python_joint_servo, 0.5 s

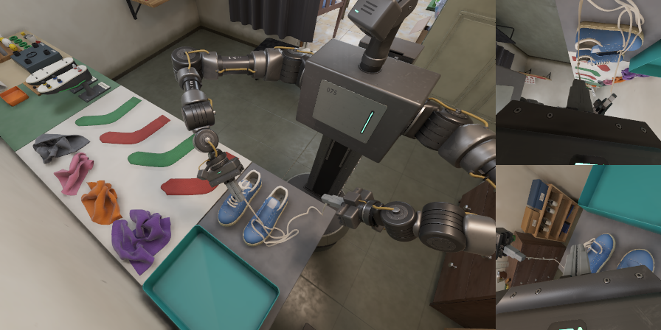R joints 101 45 -101 109 -35 16 -53, 551 -107 252, 15 74 -65, 64 -57 -51, 1. L joints 108 55 -113 135 -22 14 -98, 383 107 255, -6 -82 -57, 100 -7 0, 0. Torso joints 721. Base. Camera 767 148 920, -41 -39 -83, -65 76 -4
right.servo_j([1.770, 0.780, -1.771, 1.897, -0.605, 0.277, -0.922])
right.gripper.move(0.001)
left.servo_j([1.888, 0.957, -1.975, 2.357, -0.391, 0.239, -1.708])
left.gripper.move(0.000)
torso.move(0.721)
base.move(0.000, 0.000, 0.000)

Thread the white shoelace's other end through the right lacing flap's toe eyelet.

right.servo_j([1.766, 0.780, -1.773, 1.896, -0.603, 0.275, -0.926])
right.gripper.move(0.000)
left.servo_j([1.655, 0.887, -2.032, 2.151, -0.272, 0.009, -1.778])
torso.move(0.723)
